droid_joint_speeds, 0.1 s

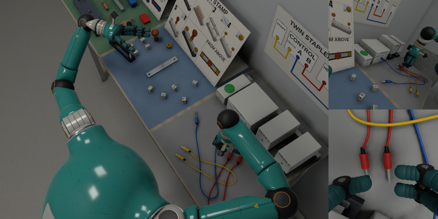R joints 120 64 -78 116 -85 94 147, 466 -146 56, 6 -15 -99, -37 91 -16, 25, tips 0 -21 129, 12 20 131, -12 20 130. L joints 29 62 46 100 -48 79 -113, 463 375 252, 45 -89 -7, -81 -44 39, 126, tips 0 75 145, 12 -74 147, -12 -74 147. Torso joints 341. Base. Camera 16 -400 1310, 26 40 -88, 76 -65 -7

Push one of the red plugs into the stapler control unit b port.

[0.00, 0.00, 0.00, 0.00, 0.00, 0.00, 0.00, 0.80, 0.000, 0.000, 0.000, 0.000, 0.000, 0.000, 0.000, 0.000, 0.000, 0.00, 0.00, 0.00, 0.00, 0.00, 0.00, 0.00, 0.00, 0.000, 0.000, 0.000, 0.000, 0.000, 0.000, 0.000, 0.000, 0.000, 0.000, 0.000, 0.000, 0.00]
